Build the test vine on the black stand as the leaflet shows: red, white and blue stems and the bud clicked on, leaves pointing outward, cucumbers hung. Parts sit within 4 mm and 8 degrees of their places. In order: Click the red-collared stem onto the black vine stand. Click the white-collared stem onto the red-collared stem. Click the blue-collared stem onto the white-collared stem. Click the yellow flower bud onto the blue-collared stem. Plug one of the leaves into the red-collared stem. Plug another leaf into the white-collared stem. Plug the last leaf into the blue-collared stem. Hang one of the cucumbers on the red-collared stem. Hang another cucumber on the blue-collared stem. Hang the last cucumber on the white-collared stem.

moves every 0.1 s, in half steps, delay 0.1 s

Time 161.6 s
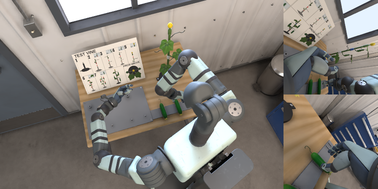C563 R535820405496600493596505527040t513513605i517565606m504565605r490566603e540714405 L465775405592467518502457410011t512477604i513443606m506464562r492466555e434770303

hold
R501506499
R503514500503500500500
R503526500
R503534500
R504538499
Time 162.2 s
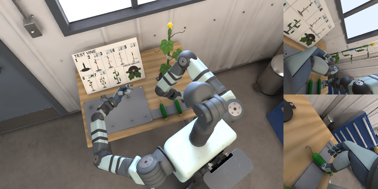C563 R535824405496600494596505527040t513513605i517565606m504565605r490566603e538718405 L465775405593467518502457410011t512477604i513443606m506464562r492466555e434770303

R504534499
R501530499
R500524497
R500518497
R501510499
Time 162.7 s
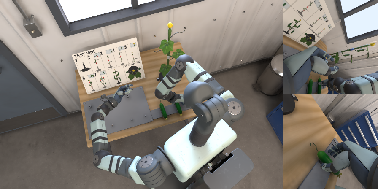C563 R535832404496600494596505527040t513513605i517565606m504565605r490566603e536725405 L465775405593467518502457410011t512477604i513443606m506464562r492466555e434770303

hold
hold
hold
Rt500505500i500496500m499496500r500496499
Rt500507500i500494500m499495500r500494499
Ri500494500m500495500
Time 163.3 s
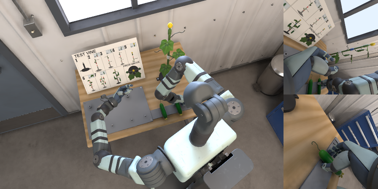C563 R535833404496600494596505527031t513518605i517561606m503561605r490562602e536725405 L465775405592467518502457410011t512477604i513443606m506464562r492466555e434770303

Rt500505500i500494500m500495500r500495500
Rt500499500i500494500m500495500r500496500
R503500500t500499500i500494500m500495500r500496500
Ri500494500m500494500r500496500
Ri500499500m500494500r500496500
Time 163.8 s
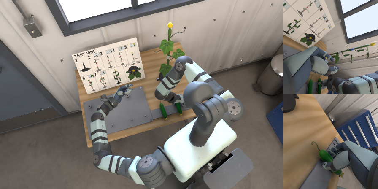C563 R535833405496600494596505527025t512517605i517554606m503555606r490556602e536725405 L465775405592467518502457410011t512477604i513443606m506464562r492466555e434770303

Rm500494500r500496500
Rt501508499i500495499m500499499r500494500
Rt501513498i500491498m500498498r500493500
Rt501517496i500490497m500496497r500499500
Rr500497499
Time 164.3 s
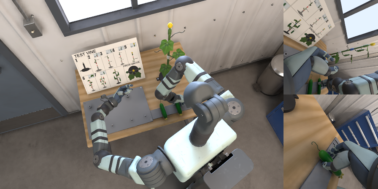C563 R535833405497600494596505527022t513518605i518552606m503553605r489552603e536725405 L465775405593467518502457410011t512477604i513443606m506464562r492466555e434770303

Rt501517496i500490497m501495499
Rm501494498
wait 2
R501496499
R501492499
R501482499
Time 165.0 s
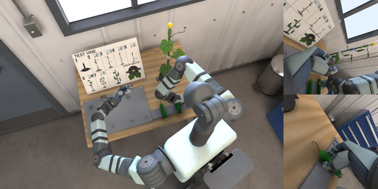C563 R535832404496600494596505527022t513518605i518552606m504552605r489552602e537725405 L465776405592467518502457410011t512477604i513443606m506464562r492466555e434770303

R503470500
R507456502503496503500
R513444505504492507500t500517496m500496499
R518430513504486513500
R523420522504482518500e569422517
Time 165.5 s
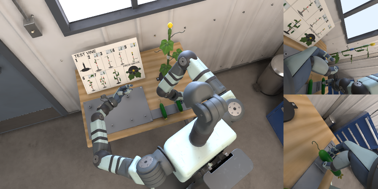C563 R536820406492600496594509533022t513518605i518552606m504553606r489552602e542712406 L465775405592467518502457410011t512477604i513443606m506464562r492466555e434770303

R529418530505476523500e587422516
R532422539506474524500
R530428549506472527500
R525436556506472527500
R521444560505472528500
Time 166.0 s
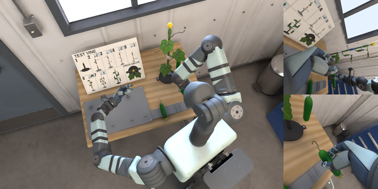C563 R543800418470595497580526554022t513518605i518552606m504553606r489552602e571694409 L465775405593467518502457410011t512477604i513443606m506464562r492466555e434770303

R517448564505474528500
R514452570506474530500
R512456571506474530500t499517496i499489496m500496498r501496498
R511458572506476530500
R507460574508476531500
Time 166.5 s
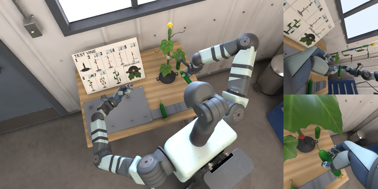C563 R546788437447585492556542572022t513518605i518552606m504552605r490551602e607695405 L466775405593467518502457410011t512477604i513443606m506464562r492466555e434770303

R505462572511478531500i499490497r500498499
R504464571511478531500
R503464567511480531500
R500464564512480533500
R500464558512482533500
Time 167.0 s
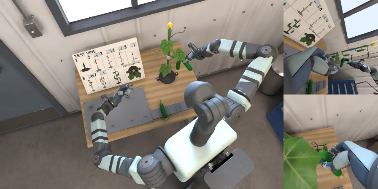C563 R546778455427567486528547584022t513518605i518552606m503552605r490552602e626709401 L466775405593467518502457410011t512477604i513443606m506464562r492466555e434770304

R500464552513482531500
R502462548515484533500
R502460542516484534500
R502460534518486533500
R502460528518488533500
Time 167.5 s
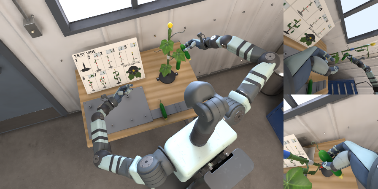C563 R546768468413546481502540592022t512518605i518552606m503552605r490552602e631719399 L466775405593467518502457410011t512477604i513443606m506464562r492466555e434770304

R504458521519488532500
R504458516519486532500
R504456510520488533500
R504454504522488532500
R506454497522488529500
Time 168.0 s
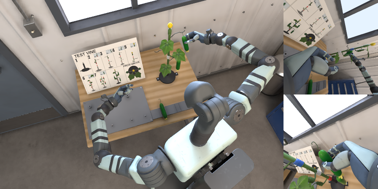C563 R547756473405523477482521596022t512518605i518552606m503552605r490552602e633725398 L466775405593467518502457410011t512477604i513443606m506464562r492466555e434770304

R504456493522488529500
R503460489521490527500
R502466487516492523500
R500474489511494517500
R499486490507496510500
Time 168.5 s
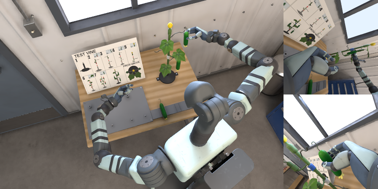C563 R547747471405507471471500596022t512518605i518552606m503552605r490552602e632727399 L466775405593467518502457410011t512477604i513443606m506464562r492466555e434770304

R499492493
hold
hold
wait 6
R497496491
hold
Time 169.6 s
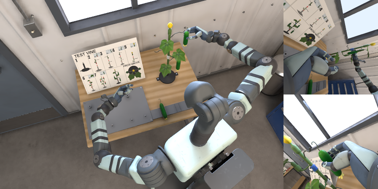C563 R547746471405506470470498595022t512518605i518552606m503552605r490552602e632727399 L466775405593467518502457410011t512477604i513443606m506464562r492466555e434770304

hold
hold
R494496494
R489498494
R479500492500498503500
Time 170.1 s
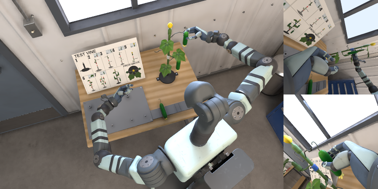C563 R545746470405506470470498595022t512518605i518552606m503552605r490552602e632727400 L466775405593467518502457410011t512477604i513443606m506464562r492466555e434770304

R472502491
R472502488m500497500
R478500485499500501500
R488502481
R496504482
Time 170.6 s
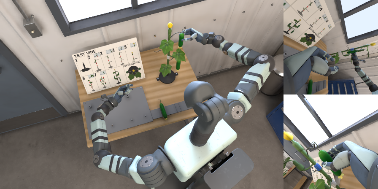C563 R539748468405504469469498595022t512518605i518552606m503553606r490552602e630726402 L466775405593467518502457410011t512477604i513443606m506464562r492466555e434770304

R500506486
R502508490
R502508493
R502504496
R500500497
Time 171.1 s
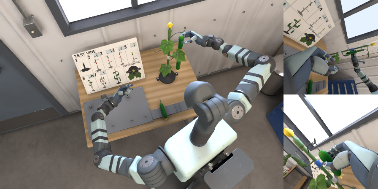C563 R540750466405504470470499595022t512518605i518552606m503553606r490552602e630727401 L466776405593467518502457410011t512477604i513443606m506464562r492466555e434770304

R499498496
hold
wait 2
Rt500515497i499491497m500497498
Rt500506499i500496499m500499499r500499500
Rt500499500i501500500m500501500r500501500
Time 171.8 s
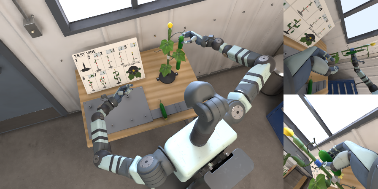C563 R540750466405504469469498595022t512518605i517552606m503553606r490552602e630727401 L466775405593467518502457410011t512477604i513443606m506464562r492466555e434770304

Ri500501500
Ri500501500r500501500
Rt500499500i500501500m500501500r500501500
Rt500498500i500502500m500503500r500503500
Rt500495500i500506500m500507500r500507500
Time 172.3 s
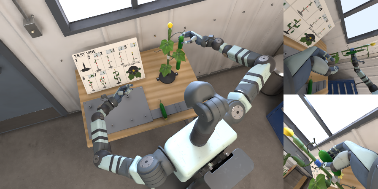C563 R540750466405504469469498595027t512515605i518555606m503555606r490554602e630727401 L466775405593467518502457410011t512477604i513443606m506464562r492466555e434770304

Rt500494499i500511499m500510499r500510500
Ri500510499m500509499r500509500
Rt500499500r500506500
Rt500501500
Rt500503500
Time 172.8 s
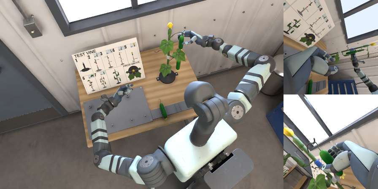C563 R540750466405504470469498595043t512510604i518566605m503566605r490565602e630727401 L466775405593467518502457410011t512477604i513443606m506464562r492466555e434770304

hold
hold
hold
R506498497
R510496499
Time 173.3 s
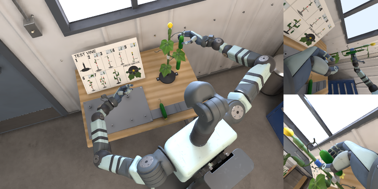C563 R540750466405504469469498595041t512513604i518566605m503566605r490566602e630727401 L466775405593467518502457410011t512477604i513443606m506464562r492466555e434770304

R520496503
R528496506
R537500507500500497500
R539504507499502496500
R538514502495504489500
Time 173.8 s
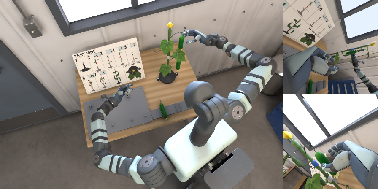C563 R548750469405505470470499595041t512513604i518566605m503566605r490566602e633729399 L466775405593467518502457410011t512477604i513443606m506464562r492466555e434770304

R530528497490506484500
R517542486485508478500
R506552480482510473500
R497554470482510470500
R491556464480510470500
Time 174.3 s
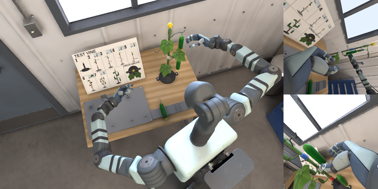C563 R552763466405521476479518596041t512513604i518566605m503566605r490566602e639737392 L466775405593467518502457410011t512477604i513443606m506464562r492466555e434770304

R485552461478510468500
R483548459478508468500
R481544457478508468500
R480542453478510471500
R476536448480510470500
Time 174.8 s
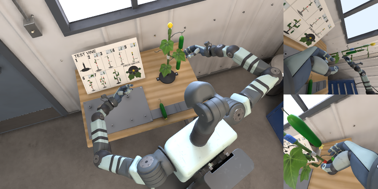C563 R548776456412541478495540591041t512513604i518566605m503566605r490566602e639736392 L466775405593467518502457410011t512477604i513443606m506464562r492466555e434770304

R474534447480510470500
R473532446481510468500
R472532441481512468500
R472530438481512468500
R472530436482512467500
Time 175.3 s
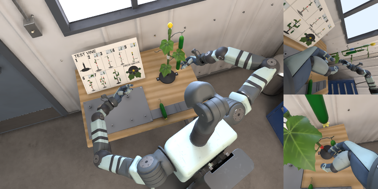C563 R541786441424560477518554582041t512513604i518566605m503566605r490566602e631723400 L466775405593467518502457410011t512477604i513443606m506464562r492466555e434770304

R471528434485514467500
R469528433487516469500
R468526431487518469500e383436545
R468526431489520469500
R468526431492520469500
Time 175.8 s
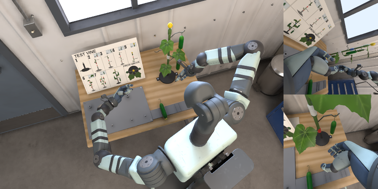C563 R532795423442579480547553570041t512513604i518566605m503566605r490566602e605705411 L465775405593467518502457410011t512477604i513443606m506464562r492466555e434770304

R468528431492520469500
R468528431492522469500
R469528433497524470500
R471530434498526472500
R470532437498528472500
